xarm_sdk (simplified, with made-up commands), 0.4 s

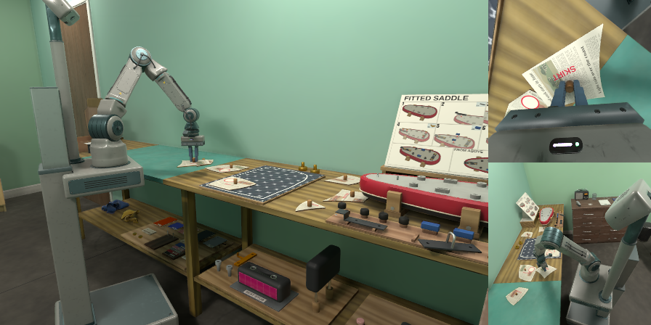R 461 37 85, 0 1 -100, -80 60 1, 15. Base. Camera -124 -1498 421, 49 85 -22, 86 -50 -3
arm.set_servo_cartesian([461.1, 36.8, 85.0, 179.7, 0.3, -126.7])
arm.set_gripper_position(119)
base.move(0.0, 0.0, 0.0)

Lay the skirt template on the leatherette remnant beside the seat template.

arm.set_servo_cartesian([485.2, -66.9, 84.8, 179.9, -0.1, -140.0])
arm.set_gripper_position(0)
